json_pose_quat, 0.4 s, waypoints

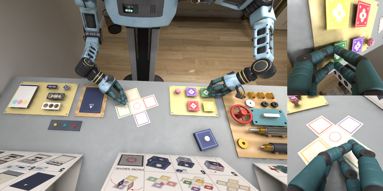R 408 -66 838, 31 75 -59, 93 -38 0, 0, tips 19 23 123, 19 32 139, -19 10 139, -19 -10 140. L 348 369 838, 0 -60 -80, 1 -80 60, 0, tips 19 3 130, 19 -9 131, -19 -8 131, -19 4 130. Base. Camera 744 50 1445, -50 -3 -87, -6 100 0
{"right": {"position": [0.408, -0.066, 0.838], "rotation": [0.251, -0.740, -0.498, -0.376], "gripper": 0.000, "thumb": [0.019, 0.023, 0.123], "index": [0.019, 0.032, 0.139], "middle": [-0.019, 0.010, 0.139], "ring": [-0.019, -0.010, 0.140]}, "left": {"position": [0.348, 0.369, 0.838], "rotation": [0.318, 0.948, 0.006, -0.001], "gripper": 0.000, "thumb": [0.019, 0.003, 0.130], "index": [0.019, -0.009, 0.131], "middle": [-0.019, -0.008, 0.131], "ring": [-0.019, 0.004, 0.130]}, "base": [0.000, 0.000, 0.000]}

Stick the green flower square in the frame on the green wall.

{"right": {"position": [0.407, -0.066, 0.838], "thumb": [0.019, 0.028, 0.118], "index": [0.019, 0.022, 0.138]}, "left": {"thumb": [0.019, -0.004, 0.127], "index": [0.019, 0.003, 0.126], "middle": [-0.019, 0.002, 0.126], "ring": [-0.019, -0.006, 0.125]}}
